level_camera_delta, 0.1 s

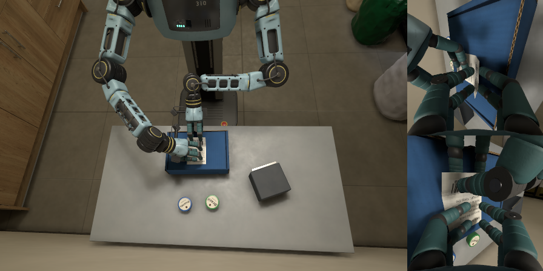R -90 868 266, 62 79 0, 79 -62 0, 13, tips 19 -15 131, 19 14 131, -19 15 131, -19 -13 131. L -94 864 333, 0 71 -71, 0 71 71, 5, tips 19 13 130, 19 -9 129, -19 -8 129, -19 11 130. Base. Camera 966, -7 93 37, 100 7 0

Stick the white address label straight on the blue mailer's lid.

R499505500501500500507t501494502i500500500m500501500r500487504 L500498501500500500502t500501500i500499500m500499500r500500500 B500500500
